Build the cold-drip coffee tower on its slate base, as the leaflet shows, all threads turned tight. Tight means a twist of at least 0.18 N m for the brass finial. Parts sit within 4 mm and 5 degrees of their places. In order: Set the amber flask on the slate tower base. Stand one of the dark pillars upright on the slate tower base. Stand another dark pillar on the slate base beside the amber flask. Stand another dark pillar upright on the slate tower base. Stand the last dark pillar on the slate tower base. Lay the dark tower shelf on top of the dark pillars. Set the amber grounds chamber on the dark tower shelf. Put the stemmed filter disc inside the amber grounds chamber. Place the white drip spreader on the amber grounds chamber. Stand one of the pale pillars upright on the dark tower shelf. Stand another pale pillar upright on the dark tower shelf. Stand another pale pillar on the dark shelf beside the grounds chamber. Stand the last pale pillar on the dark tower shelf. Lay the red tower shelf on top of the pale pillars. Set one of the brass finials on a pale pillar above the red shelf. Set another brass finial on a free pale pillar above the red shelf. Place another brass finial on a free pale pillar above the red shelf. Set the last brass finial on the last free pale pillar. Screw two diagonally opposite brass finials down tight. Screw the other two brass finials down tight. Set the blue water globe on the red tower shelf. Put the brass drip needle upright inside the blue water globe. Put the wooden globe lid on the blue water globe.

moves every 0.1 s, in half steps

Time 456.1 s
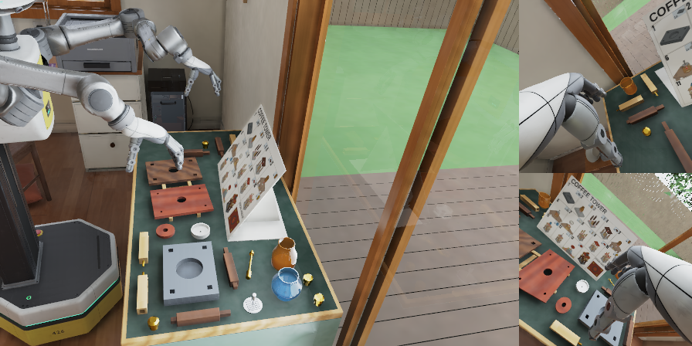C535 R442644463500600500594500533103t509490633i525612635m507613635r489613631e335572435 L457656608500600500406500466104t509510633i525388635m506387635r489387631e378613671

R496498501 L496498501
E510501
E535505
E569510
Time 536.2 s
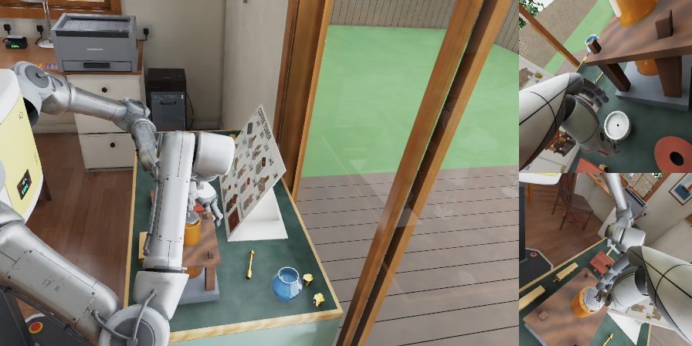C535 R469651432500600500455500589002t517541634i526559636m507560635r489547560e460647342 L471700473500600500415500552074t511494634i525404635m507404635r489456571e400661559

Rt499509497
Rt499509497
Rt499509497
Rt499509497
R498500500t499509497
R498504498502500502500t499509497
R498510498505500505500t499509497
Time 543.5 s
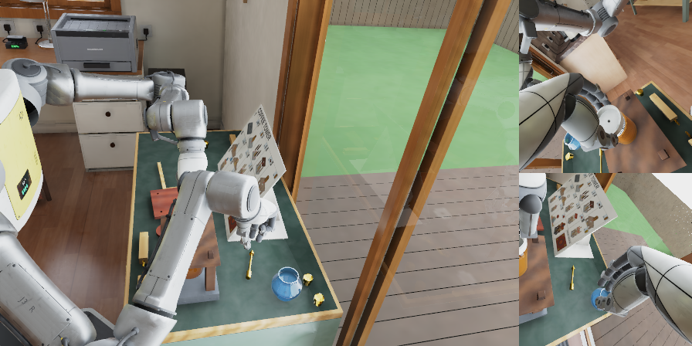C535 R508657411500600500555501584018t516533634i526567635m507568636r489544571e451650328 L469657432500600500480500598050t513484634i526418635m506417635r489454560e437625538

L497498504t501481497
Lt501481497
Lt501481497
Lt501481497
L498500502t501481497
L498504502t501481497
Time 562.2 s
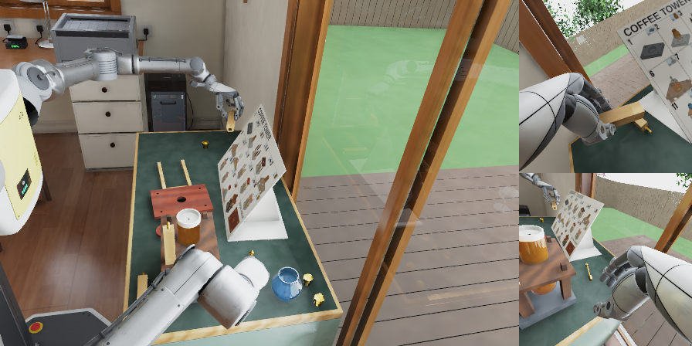C535 R501673390478593529563490577039t514522634i525578636m507578635r489544571e428641299 L487675601527593477405530511018t516468634i525434635m506433635r489457565e371628585

R555514493449486459500 L469410392507546455500t503467486r500499497e433508509
R551516492458488465500 L467426381508550453500t503467486r500499497e441528500
R540514492469492473500 L465440374508552451500t503467486r500499497e457552493
R526510495481494484500 L464452370507554448500t503467486e472570486
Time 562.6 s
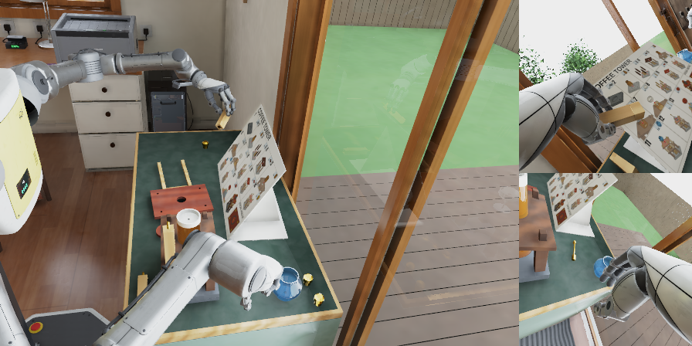C535 R512676388499600501555500583039t514522634i525578636m507578635r489544571e436637304 L481660576548583471430556544018t516467634i526434635m506433635r489455562e357631585

L464460370507556448500t503467486r500499498
R500502500 L465468370509556449500t503467486r500498499
L467476371509554447500t503467486e519594465
L468484369509556447500t502467486e532590462
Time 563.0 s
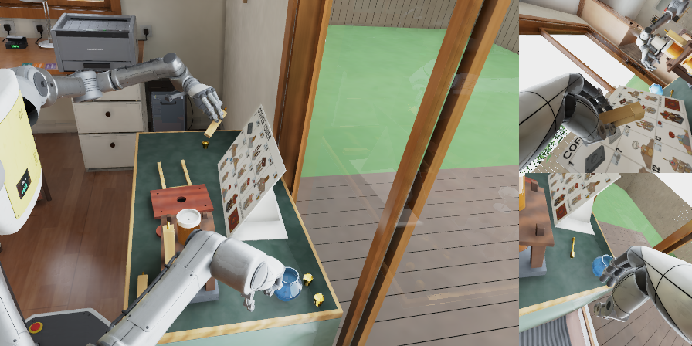C535 R513677388500600500555500584039t514522634i525578636m507578635r489544571e438638305 L475654548561565455476570567018t516467634i526434635m506433635r489453560e355647581

L468488369509556447500t502467486e545582458
L470490369509556449500t502467486e556574456
L470490367509556449500t502467486e565562454
L471492365509556449500t502467486e571554453
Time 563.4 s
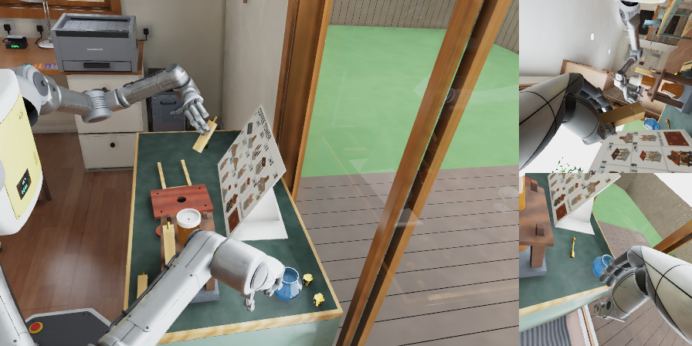C535 R513677388500600500555500584039t514522634i525578636m507578635r489544571e438638305 L469651521560546435529563572018t516467634i526434635m506433635r489453560e364662572

L471492363509556447500t502467486e577546453
L471494361509554449500t502467486e582538452
L471492361510552451500t502467486e586530448
L471490361510550453500t502467486e587522446
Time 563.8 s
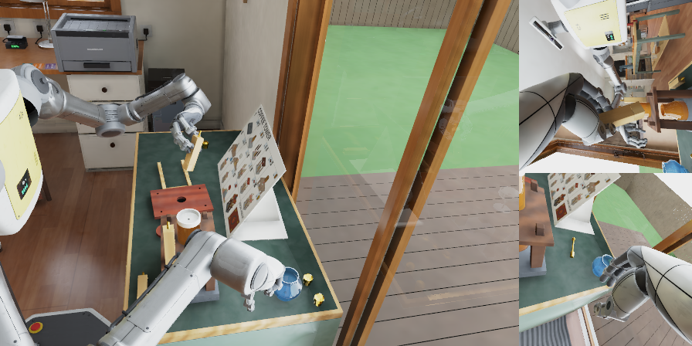C535 R513677388500600500555500584039t514522634i525578636m507578635r489544571e438638305 L463650492547532418572540556018t516467634i526434635m506433635r489453560e379670563

L472490359509548455500t502467486e589516443
L472492359509544459500t502467486e588512441
L471494361508540461500t502468486e587508436
L473504374507534467500t502468486
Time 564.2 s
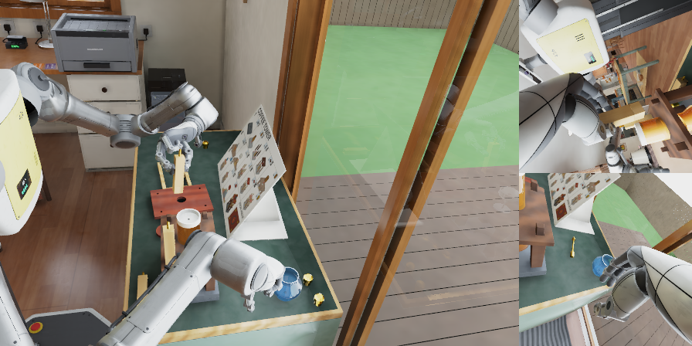C535 R513677388500600500555500584039t514522634i525578636m507578635r489544571e438638305 L457649462528526408594512532018t516467634i526434635m506433635r489453560e396673551

L475516393505528475500t501468487
L482528427504518482500t501468487
L490536459502510488500t501468487
L493530486501506494500t501467487
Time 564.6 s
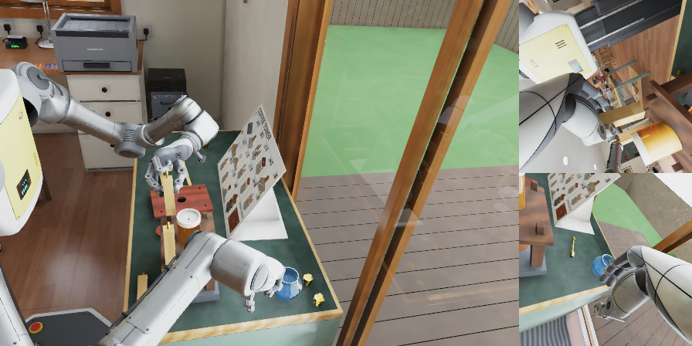C535 R513677387500600500555500584039t514522634i525578636m507578635r489544571e438638305 L454655449520526405598500521018t516467634i526434635m506433635r489453560e403676541

L496514497t501467487
Lt501468487
L498498502t501467487
Lt501467486
Lt501467486
Lt501467487
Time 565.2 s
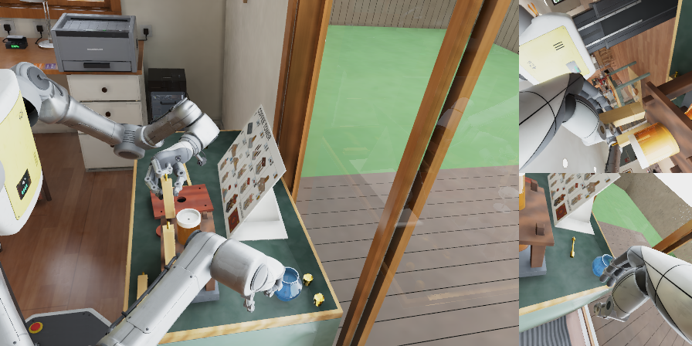C535 R513677387500600500555500584039t514522634i525578636m507578635r489544571e437638305 L453656449519526405598500520018t516468634i526434635m506433635r489453560e403677540

R497498504 L497500505t501467487
Lt501467487
Lt501467486
R496496501 Lt501467486
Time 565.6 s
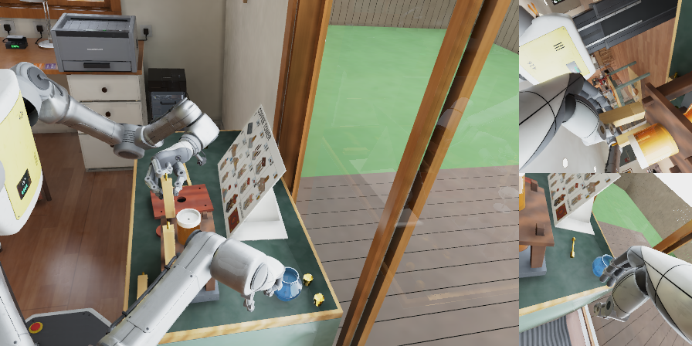C535 R513677388500600500555500584039t514522634i525578636m507578635r489544571e438638305 L453656449519526405598500520018t516468634i526434635m506433635r489453560e403677541

Lt500467486
L498498502502500500500t500467487
L498498502507498504500t500467487
L498498500515498507500t500467487
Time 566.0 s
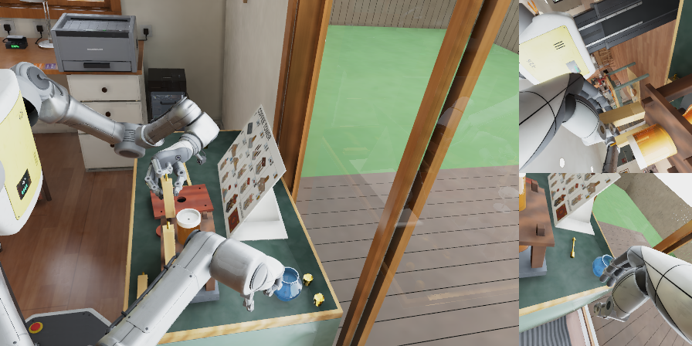C535 R512677388500600500555500584039t514522634i525578636m507578635r489544571e437638305 L453656449520530407598501521018t516468634i526434635m506433635r489453560e403676541

L496496499516498510500t500467486
L496496499516496510500t500467486
L496498501511498506500t500467486
Lt500467487
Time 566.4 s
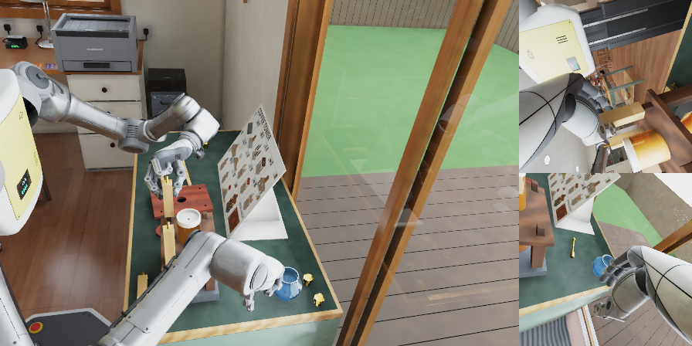C535 R512677388500600500555500584039t514522634i525578636m507578635r489544571e437638305 L453657449519540410597505522018t516468634i526434635m506433635r489453560e406672543

Lt500468487
Lt500468487
Lt500467486m500515493
L498500502t500467486
L498504502t500467487
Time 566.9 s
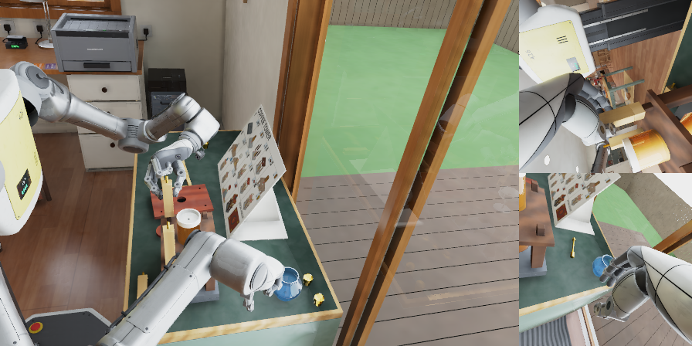C535 R512677388500600500555500584039t514522634i525578636m507578635r489544571e437638305 L453657449519540410597505522018t516468634i526434635m507433635r489453560e406672543

L498508502t500468487
L498510502t500468487
L498510502500498500500t499467487
L498514502t499467487m499515494
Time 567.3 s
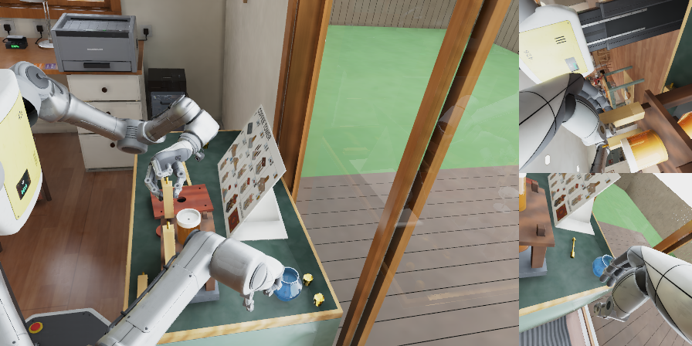C535 R512677388500600500555500584039t514522634i525578636m507578635r489544571e437638305 L453658449520539410597504523018t516468634i526434635m507433635r489453560e406673543

L498498502500500500500t499467487
Lt504466486m499515493
Lt504466486m499516493
Lt504467486
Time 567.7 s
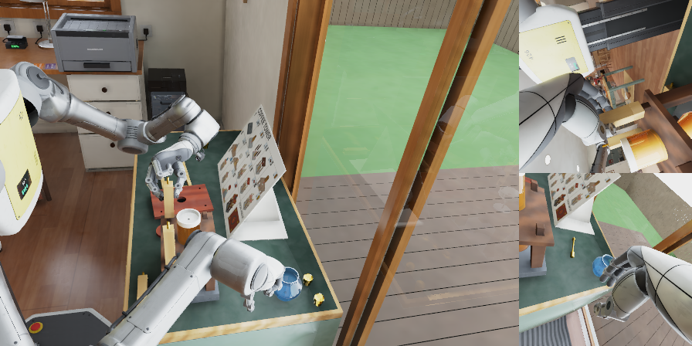C535 R513677388500600500555500584039t514522634i525578636m507578635r489544571e438638305 L453658449519539410597504523018t516468634i526434635m506433635r489453560e406673543

Lt504467487
Lt504467486
Lt504467486
Lt504466486
L496496501t504467486
L494494501500500498500t504467486
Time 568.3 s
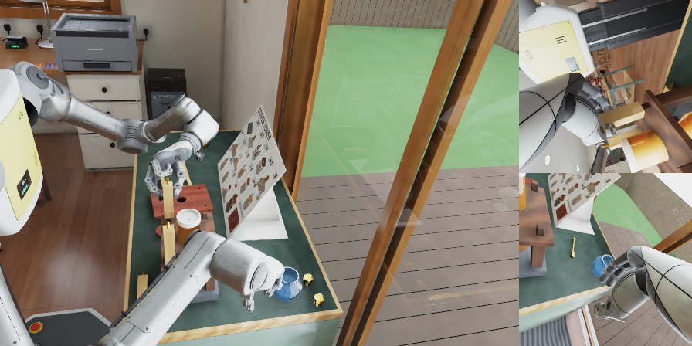C535 R512677388500600500555500584039t514522634i525578636m507578635r489544571e437638305 L453658449519539410597504523018t516468634i526434635m506433635r489453560e406673543

Lt504467486
L496500499498498498500t504467486
L496506499t504467486
L496510501t504467486
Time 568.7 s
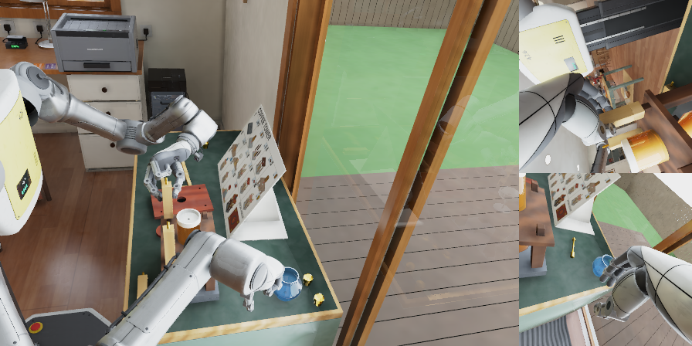C535 R512677388500600500555500584039t514522634i525578636m507578635r489544571e437638305 L453658449521538410597503524018t516468634i526434635m506433635r489453560e405674543

L498510502t503467486
L498510502t503467486m500516492
L498510502t503467486
L498512502t503467486
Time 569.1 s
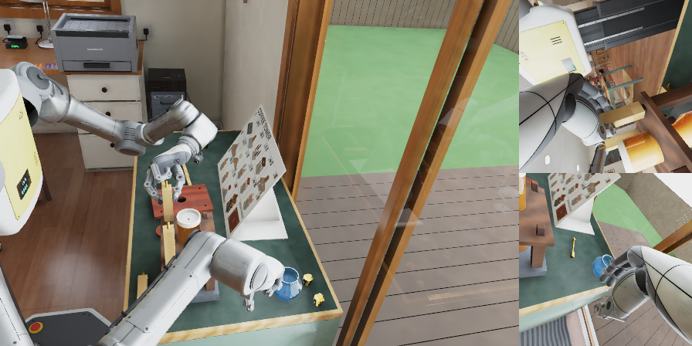C535 R512677388500600500555500584039t514522634i525578636m507578635r489544571e437638305 L453661449521538410597503524018t516468634i526434635m507433635r489453560e404675542

L498512502t503467486
L498510502t503467486
L498506502t504467486
Lt504467487
Lt504467487
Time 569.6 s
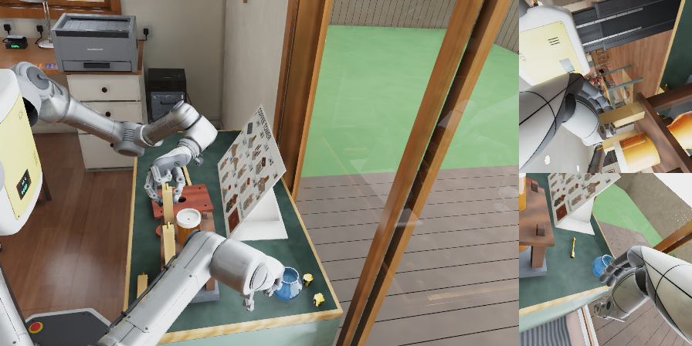C535 R512677388500600500555500584039t514522634i525578636m507578635r489544571e437638305 L453662449521538410597503524018t516468634i526434635m507434635r489453560e403676542

Lt504467487
L498498502t504467487
Lt504467487
Lt504467486
Lt504467486
Lt503468488i497516494m499515493
L498500502t501484496i499508498m500507497
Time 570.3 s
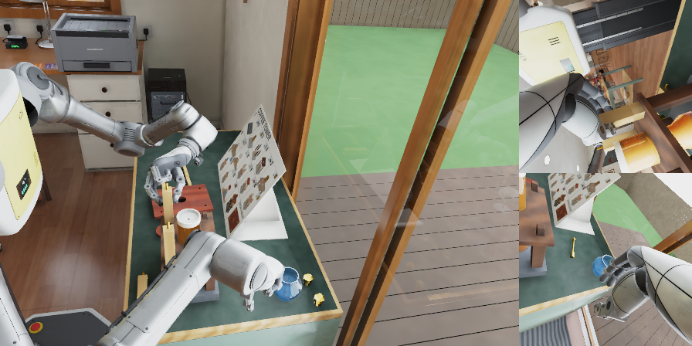C535 R512677388500600500555500584039t514522634i525578636m507578635r489544571e437638305 L453662449521538410597503524018t516468634i526434635m507433635r489453560e403676542

L498502502t500501500i501500500m500501500
Li500499500m500499500
hold
Lt500499500i499499500m500499500
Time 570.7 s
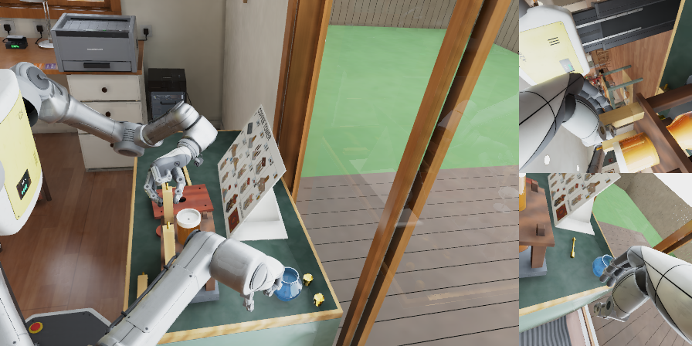C535 R512677388500600500555500584039t514522634i525578636m507578635r489544571e437638305 L453663449521538410597503524023t515471634i526432635m507432635r489453560e403676542

Lt500501500i500499500m500499500
Lt499504500i500494500m500495500r500501501
Lt499508500i500490500m500491500r500502505
Lt499506500i500491500m500491500r500503507
Lr500503507
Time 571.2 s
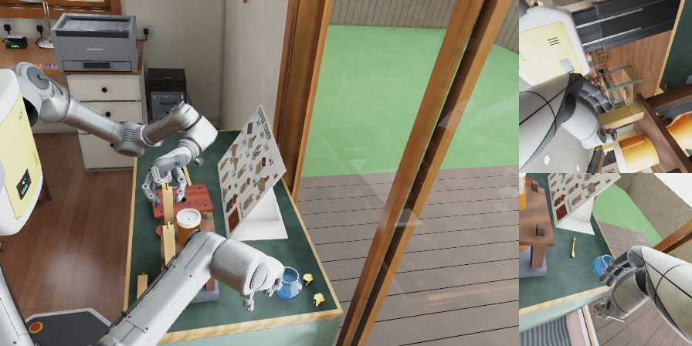C535 R512677388500600500555500584039t514522634i525578636m507578635r489544571e437638305 L453663449521538410597503524038t514477634i526423635m507423635r489455565e403676542

Lr500501505
Lr500500504
Lt500499500
Lt500499500
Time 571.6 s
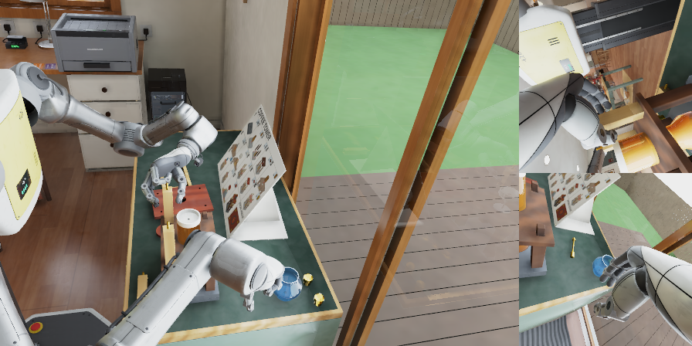C535 R512677388500600500555500584039t514522634i525578636m507578635r489544571e437638305 L453663449521538410597503524040t514477634i526422635m507421635r489456571e403676542

hold
hold
L493488515
L489472534
L483454562502496500500
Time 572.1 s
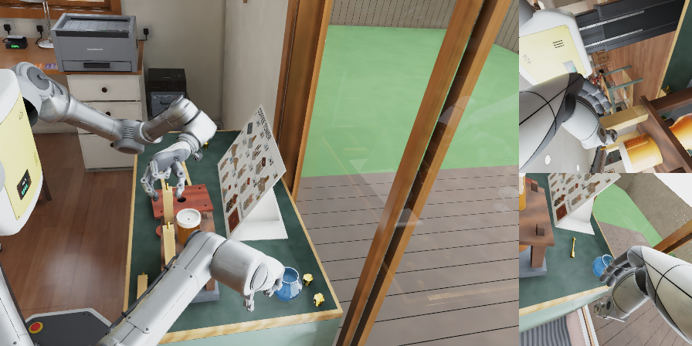C535 R512677388500600500555500584039t514522634i525578636m507578635r489544571e437638305 L452659453521539410597503524039t514477634i526422635m507421635r489456571e402675544

L480442586502490502500
L480436606501484504500
L482438619503480505500
L486446628505478507500
